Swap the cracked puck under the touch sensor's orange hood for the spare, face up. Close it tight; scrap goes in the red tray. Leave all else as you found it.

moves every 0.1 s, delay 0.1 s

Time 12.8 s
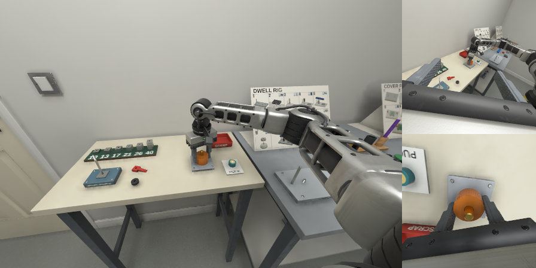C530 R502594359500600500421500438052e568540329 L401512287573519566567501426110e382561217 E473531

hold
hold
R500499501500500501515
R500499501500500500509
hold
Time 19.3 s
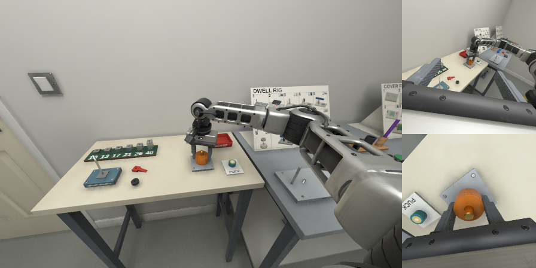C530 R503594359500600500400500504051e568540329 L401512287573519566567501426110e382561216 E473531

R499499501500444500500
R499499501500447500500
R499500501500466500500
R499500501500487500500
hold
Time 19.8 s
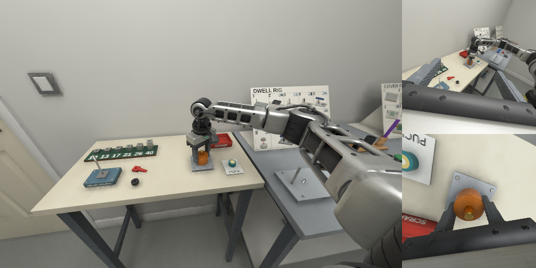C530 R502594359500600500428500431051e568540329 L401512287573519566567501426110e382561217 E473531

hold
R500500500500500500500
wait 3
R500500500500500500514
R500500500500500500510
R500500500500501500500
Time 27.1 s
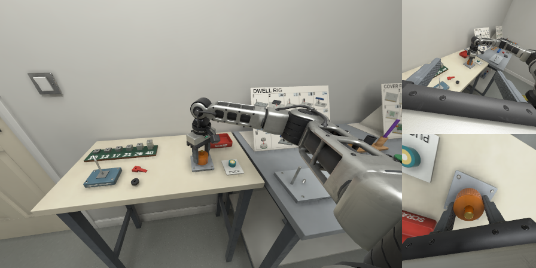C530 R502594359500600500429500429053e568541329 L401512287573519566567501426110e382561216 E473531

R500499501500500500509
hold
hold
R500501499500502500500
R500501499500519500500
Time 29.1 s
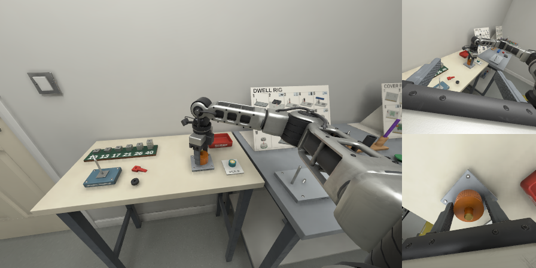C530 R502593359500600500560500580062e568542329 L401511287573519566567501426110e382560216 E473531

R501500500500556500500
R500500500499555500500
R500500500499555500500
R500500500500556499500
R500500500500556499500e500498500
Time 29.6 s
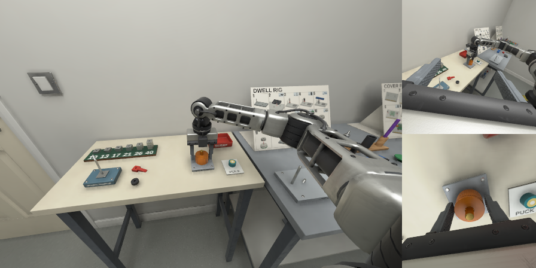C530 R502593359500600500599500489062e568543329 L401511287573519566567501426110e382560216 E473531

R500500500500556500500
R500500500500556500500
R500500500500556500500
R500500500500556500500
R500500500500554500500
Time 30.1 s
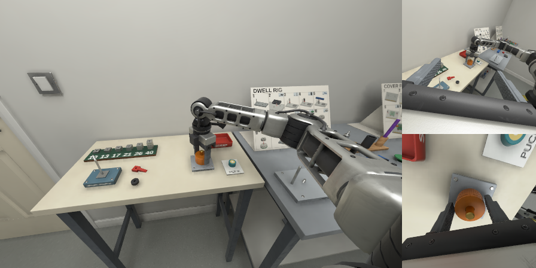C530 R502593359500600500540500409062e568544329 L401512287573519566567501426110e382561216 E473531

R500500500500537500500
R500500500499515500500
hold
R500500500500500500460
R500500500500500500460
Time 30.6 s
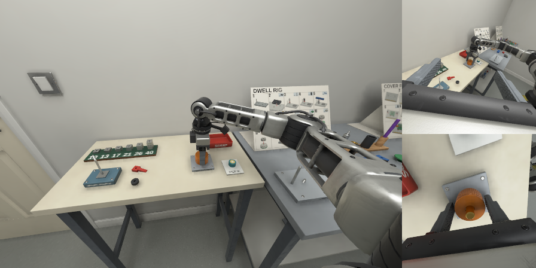C530 R502593359500600500508500400055e568544329 L401512287573519566567501426110e382561216 E473531

R500500501500500500460
R500500501501500500490
R500500501501498500490
R500500502500481500490
R500500502500460500500
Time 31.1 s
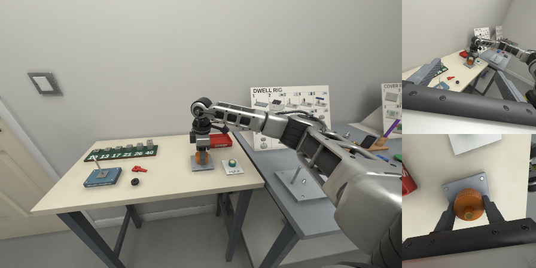C530 R502593359500600500519500402053e568544329 L401512287573519566567501426110e382561217 E473531

R500500502501447500500
R500500502501444500500
R500500502501443500500
R500500502501443501500
R500500502500444501500
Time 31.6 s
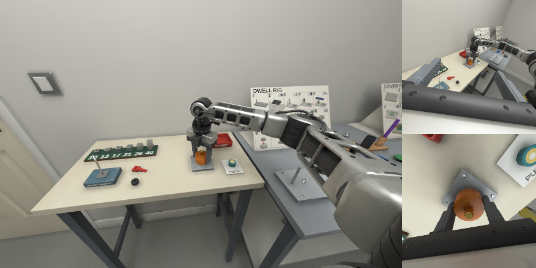C530 R503593359500600500593500464053e568544329 L401512287573519566567501426110e382561217 E473531

R499500502500444501500e501495500
R499500502501443501500
R499500502501443501500
R499500502500443501500
R499500502500443501500
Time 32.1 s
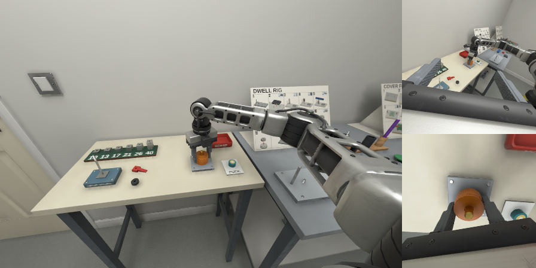C530 R503593359501600500578499562053e567542329 L401512287573519566567501426110e382561217 E473531

R499500502500444502500
R499500502500444502500
R499500502500443501500
R499500502500443501500
R499500501499443501500
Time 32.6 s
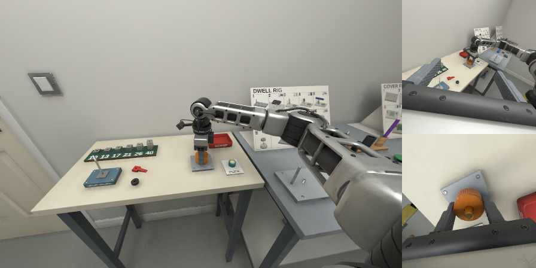C530 R503593359501600501486500599053e568542329 L401512287573519566567501426110e382561217 E473531

R499500501499443501500
R499500501499444501500
R499500501499444500500
R499500501500443500500e498496501
R499500501500443500500
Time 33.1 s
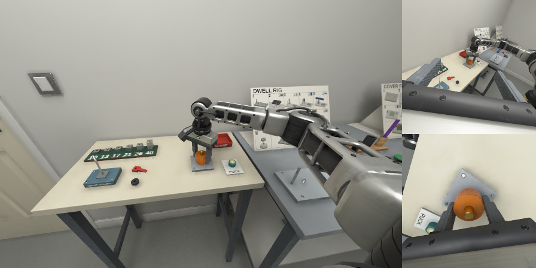C530 R503593359500600500408500538053e568541329 L401512287573519566567501426110e382561216 E473531

R499500501500443500500
R499500501500443500500
R499500501500443500500
R499500501500445500500
R499500501500462500500
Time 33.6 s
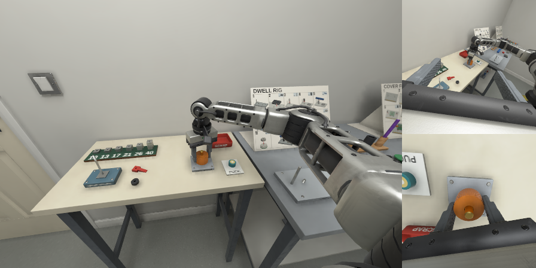C530 R502593359500600500420500440053e568541329 L401512287573519566567501426110e382561216 E473531

R500500501500484500500
hold
hold
R500500501500500500514
R500500501500500500509
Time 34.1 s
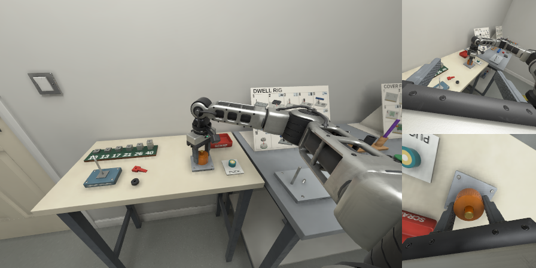C530 R503593359500600500429500430066e568541329 L401512287573519566567501426110e382561216 E473531

hold
hold
R499500500500508500500
R499500500500530500500
R500500500500548500500
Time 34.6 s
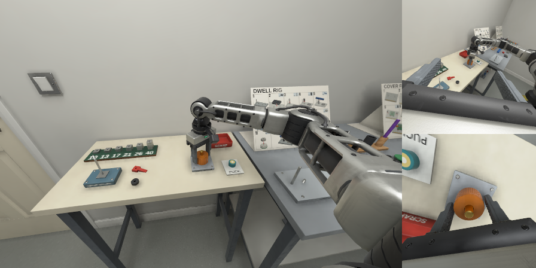C530 R502593359500600500417500445062e568541329 L401512287573519566567501426110e382561216 E473531

R501500500500554500500
R500500500500555500500e501497500
R500500500500556500500
R500500500500556500500
R500500500500556500500
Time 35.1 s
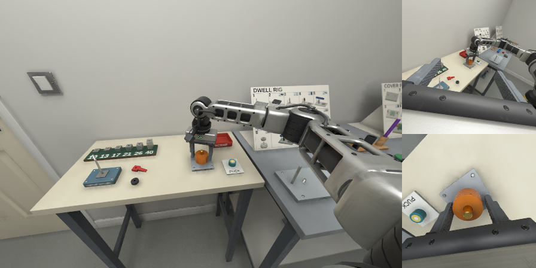C530 R502593359500600500410500543062e568540329 L401511287573519566567501426110e382560217 E473531

R500500500500556500500
R500500500500556500500
R500501500500556500500
R500501500500556500500
R500500500500556500500
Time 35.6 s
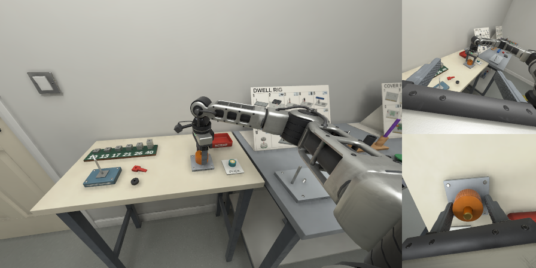C530 R502593359500600500492500600062e568541329 L401511287573519566567501426110e382560217 E473531

R500499500500556500500
R500500500500556500500
R500500500500555500500
R500500500500555500500
R500500500500556500500
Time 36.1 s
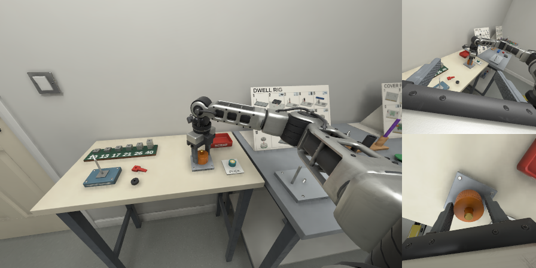C530 R502593359500600500581500558062e568542329 L401511287573519566567501426110e382560217 E473531

R500500500500556500500e500498500
R500500500500556500500
R500500500500556500500
R500501499499556500500
R500500500500556500500
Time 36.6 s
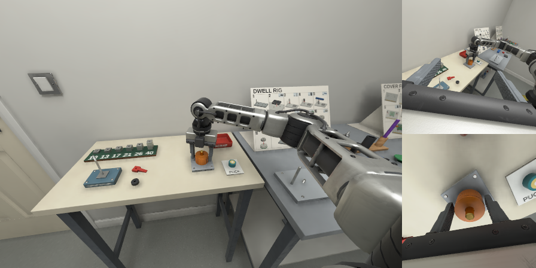C530 R502594359500600500591500459062e568543329 L401512287573519566567501426110e382561216 E473531

R500500500500556499500
R500500500500555499500
R500500500500555500500
R500500500500547500500
R500500500500526500500
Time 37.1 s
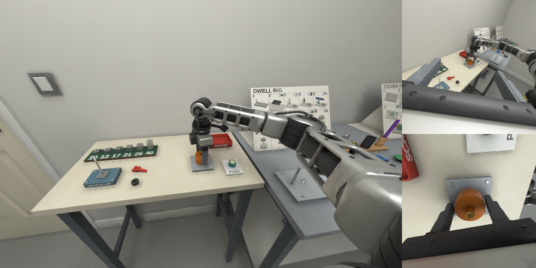C530 R502593359500600500515500401062e567545329 L401512287573519566567501426110e382561216 E473531

R500500500500508500500
hold
R500500500500500500460
R500500500500500500460
R500500500500500500460
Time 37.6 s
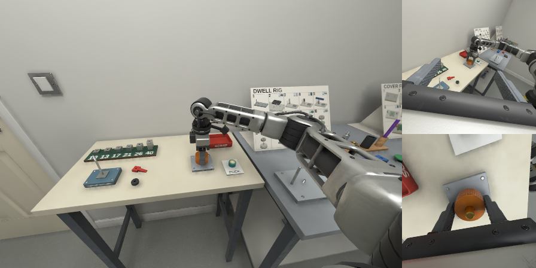C530 R502594359500600500508500400051e567545329 L401512287573519566567501426110e382561216 E473531

R500500501500500500490
R500500501500492500490
R500500501500472501490
R500500502500454501500
R500499502500447500500e499495501
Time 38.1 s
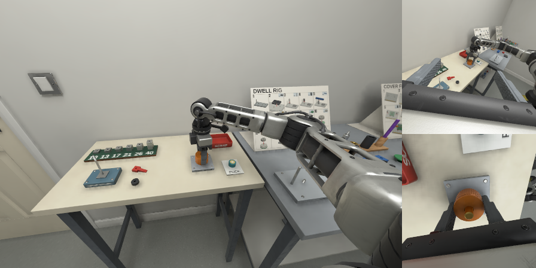C530 R503594359500600500544500410051e568545329 L401512287573519566567501426110e382561216 E473531

R500499502500447501500
R500499502500447501500
R500499502500447501500
R499499502500446501500
R499499502500446501500
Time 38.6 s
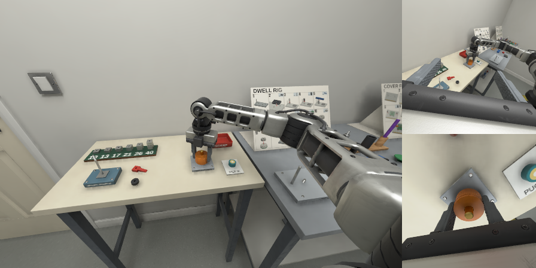C530 R503593359501600500599499486051e568543329 L401512287573519566567501426110e382561217 E473531

R499499502500447501500
R499499502500447501500
R499499502500446501500
R499499502500446501500
R499499502500447501500e501496500
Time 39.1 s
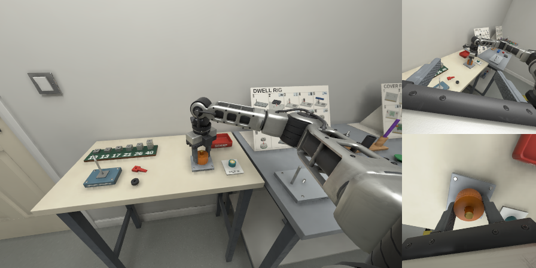C530 R503593359501600500566499575051e568543329 L401512287573519566567501426110e382561217 E473531

R499499502500447501500
R499499502500446501500
R499499502499446501500
R499499501499447501500
R499499501499447501500
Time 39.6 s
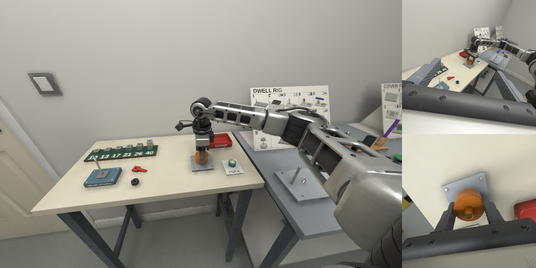C530 R503593359501600501475499597051e568542329 L401512287573519566567501426110e382561216 E473531

R499499501499446501500
R499499501499454501500
R499499501500475500500
hold
hold
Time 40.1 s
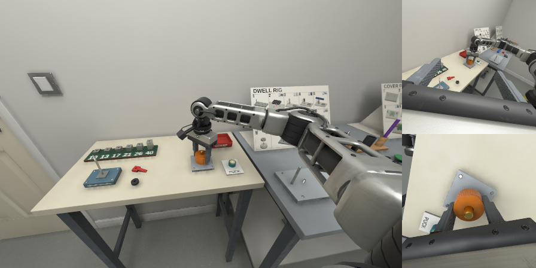C530 R503593359500600499423501564051e568542329 L401512287573519566567501426110e382561216 E473531

R499498501
R499497501
R499494501
R499491501
hold
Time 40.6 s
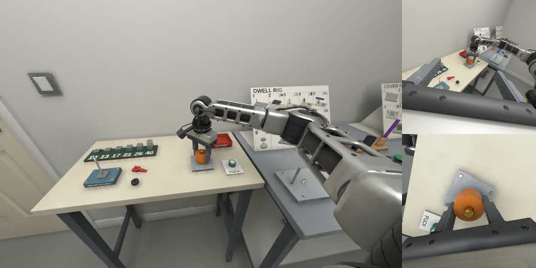C530 R502591359500600500423500564051e568541329 L401512287573519566567501426110e382561216 E473531

hold
hold
R500493500
R500484499500501500500
R498474499500503500500
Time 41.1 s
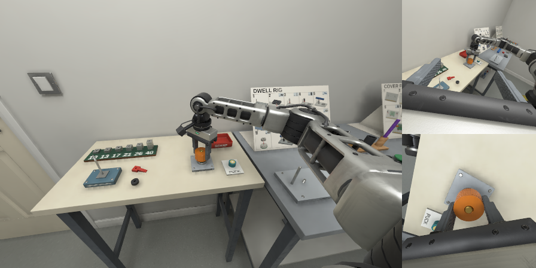C530 R502587359500600500424500565051e567539329 L401512287573519566567501426110e382561216 E473531

R495470498500505500500
R489475496500510500500e490486502
R484484493500514500500
R481492493500516500500
R480496493500517500500
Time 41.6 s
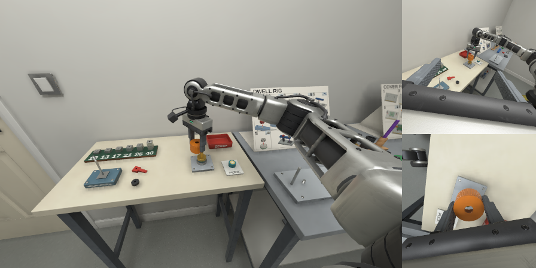C530 R496577356500600500438500579051e562535330 L401512287573519566567501426110e383561216 E473531

R481497493500518500500
R481499492500518500500
R481501492500517500500
R481504493500517500500
R481510493500517500500
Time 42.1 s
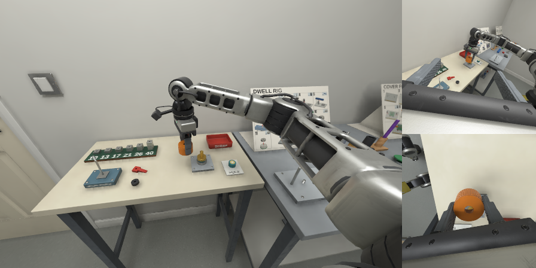C530 R486577352500600500467500595051e553534331 L401512287573519566567501426110e383561216 E473531

R482517493500517500500
R484527494500514500500
R488536496500511500500
R494535498
R498528499500502501500
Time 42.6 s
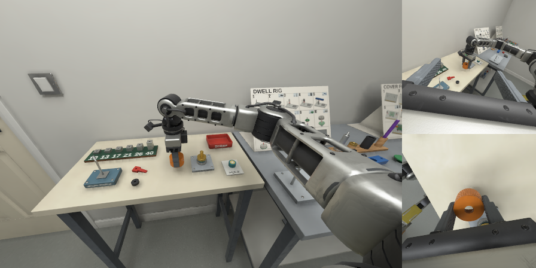C530 R478592350501600500490500599051e548541331 L401512287573519566567501426110e383561216 E473531

R499519499
R500511500
R500504500
hold
R500500500
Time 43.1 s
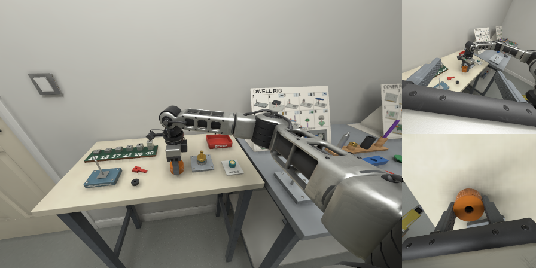C530 R478598349500600500490500600051e548544330 L401512287573519566567501426110e383561216 E473531

hold
R500500500500500500514
R500500500500500500512
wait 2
R500499500
R500491500
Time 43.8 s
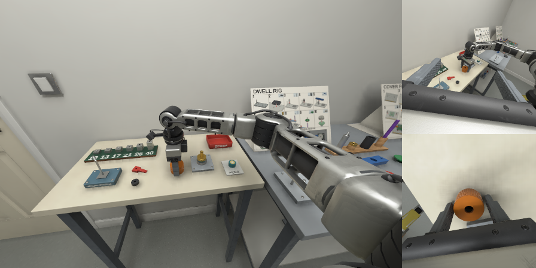C530 R478598350500600500490500600063e548544330 L401512287573519566567501426110e383561216 E473531

R500481500501501500500
R502469501501503500500
R504462502502506501500
R507468503504511503500
R510478504505515505500
